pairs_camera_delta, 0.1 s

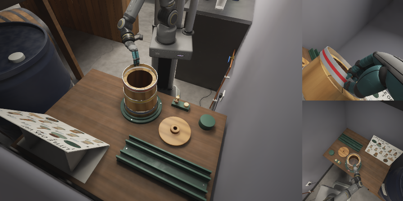R -75 -184 818, 13 94 33, 23 29 -93, 1, tips 12 34 103, 20 47 104, 5 47 105. Base. Camera 1557, 2 -63 -78

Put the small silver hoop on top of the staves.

position x=-1 y=+3 z=+8 rotation rx=-1.7 ry=+0.2 rz=-0.2 grip=-1 thumb thumb_x=+1 thumb_y=+15 thumb_z=-6 index index_x=-1 index_y=-7 index_z=-3 middle middle_x=+0 middle_y=-8 middle_z=-4 | base forward=+0 left=+0 turn_left=+0.0
